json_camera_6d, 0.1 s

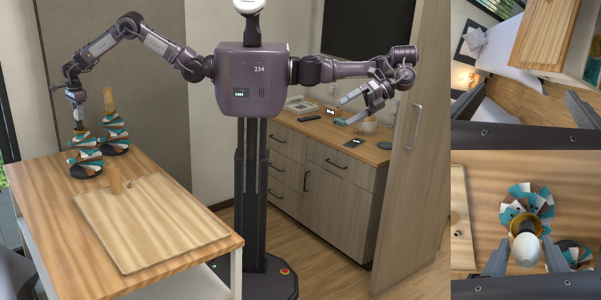R -657 -153 1968, 1 91 41, -65 -31 70, 44. L 396 -125 1438, -86 50 12, 39 49 78, 110. Base. Camera 951, 0 -91 -41
{"right": {"position": [-0.657, -0.153, 1.968], "rotation": [-0.762, 0.271, -0.589, -0.648, -0.305, 0.698], "gripper": 0.044}, "left": {"position": [0.396, -0.125, 1.438], "rotation": [-0.332, -0.714, 0.616, 0.395, 0.488, 0.779], "gripper": 0.110}, "base": [0.000, 0.000, 0.000]}

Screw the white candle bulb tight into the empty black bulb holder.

{"right": {"position": [-0.657, -0.154, 1.969], "rotation": [-0.401, 0.370, -0.838, -0.916, -0.161, 0.367], "gripper": 0.044}, "left": {"position": [0.396, -0.125, 1.438], "rotation": [-0.332, -0.715, 0.615, 0.395, 0.487, 0.779], "gripper": 0.110}, "base": [0.000, 0.000, 0.000]}
